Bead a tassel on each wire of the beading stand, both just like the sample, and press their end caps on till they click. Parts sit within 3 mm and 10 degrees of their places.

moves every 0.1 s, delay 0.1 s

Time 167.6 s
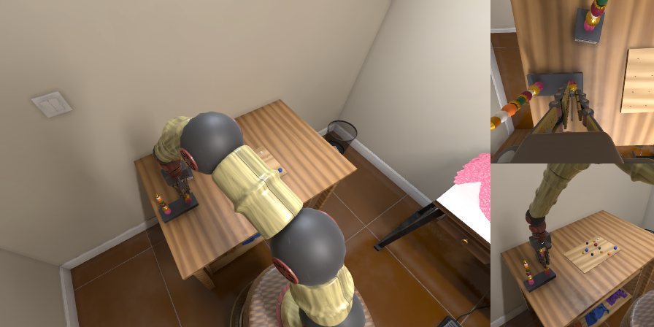C554 R432713371501600500584499555013e485569317

hold
hold
R501498499
hold
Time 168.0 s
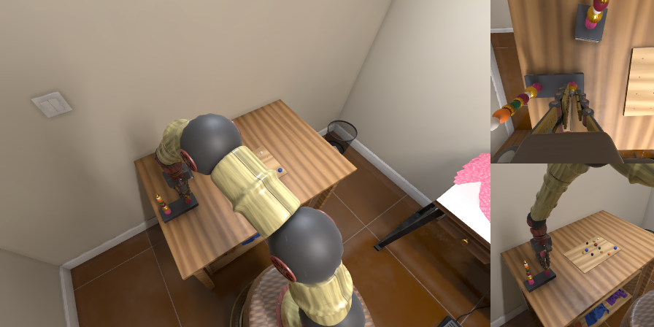C554 R432716371500600500584500555014e484571318

hold
hold
hold
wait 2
R506494493
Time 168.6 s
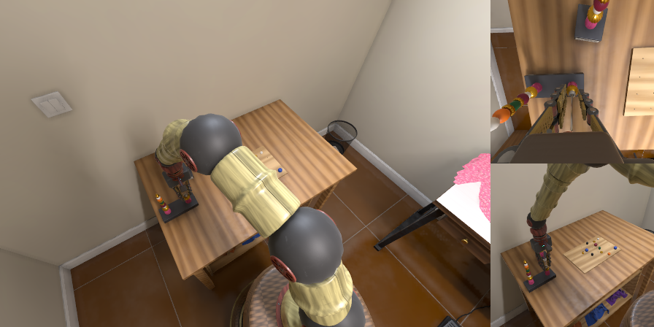C554 R432716371500600500584500555025e484571318

R511490485
R516484478
R521481477
R525482490
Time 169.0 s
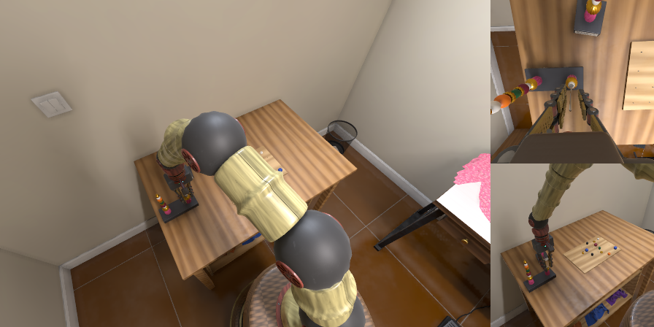C554 R436713366500600500584500555025e487566314

R528486508500500499512
R530491528
R531495540
R532498545
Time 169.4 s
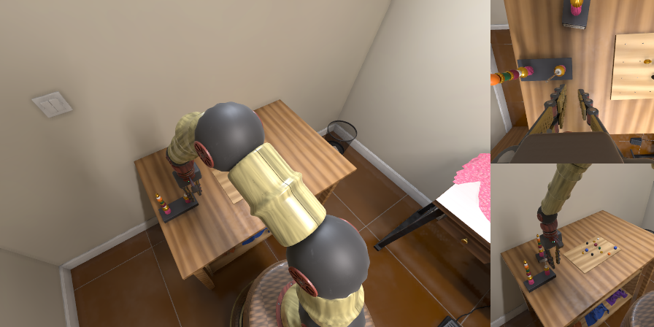C554 R448707371500600500584500555028e496561317

R532499545500501500500
R533501544
R533502544
R535504542
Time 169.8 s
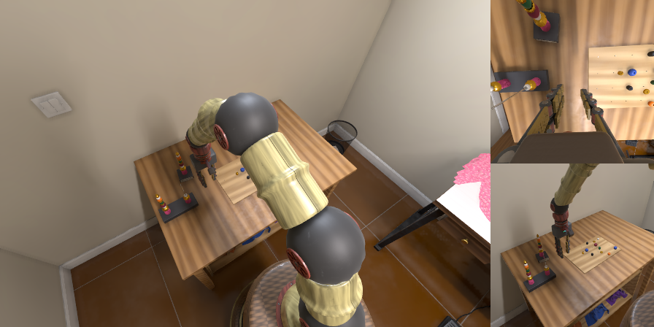C554 R459708387500600499584500554037e500564324

R537506541
R539506539
R540507538
R541508535
